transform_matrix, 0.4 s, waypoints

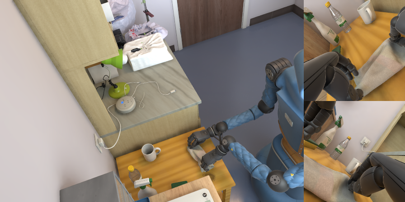R 641 -264 529, 71 0 -71, 71 0 71, 0, tips 16 40 124, 24 48 124, 6 50 126, -13 48 121. L 590 -108 545, 1 0 -100, -100 -3 -1, 32, tips 17 -22 123, 26 -71 125, 6 -71 125, -15 -71 121. Camera 858 520 1914, -5 -67 -74, -94 28 -19
right matrix: 0.003 0.709 0.705 0.641 1.000 -0.001 -0.003 -0.264 -0.002 0.705 -0.709 0.529; gripper: 0.000; thumb: 0.016 0.040 0.124; index: 0.024 0.048 0.124; middle: 0.006 0.050 0.126; ring: -0.013 0.048 0.121
left matrix: 0.034 -0.999 0.013 0.590 -0.999 -0.034 -0.003 -0.108 0.004 -0.013 -1.000 0.545; gripper: 0.032; thumb: 0.017 -0.022 0.123; index: 0.026 -0.071 0.125; middle: 0.006 -0.071 0.125; ring: -0.015 -0.071 0.121

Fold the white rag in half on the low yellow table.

right matrix: 0.003 0.709 0.705 0.641 1.000 0.000 -0.004 -0.264 -0.002 0.705 -0.709 0.529; thumb: 0.019 0.064 0.114; index: 0.023 0.036 0.118; middle: 0.006 0.041 0.121
left matrix: 0.031 -0.999 0.013 0.590 -1.000 -0.031 -0.002 -0.108 0.003 -0.013 -1.000 0.533; gripper: 0.022; thumb: 0.017 -0.027 0.123; index: 0.026 -0.067 0.125; middle: 0.006 -0.066 0.125; ring: -0.015 -0.066 0.121
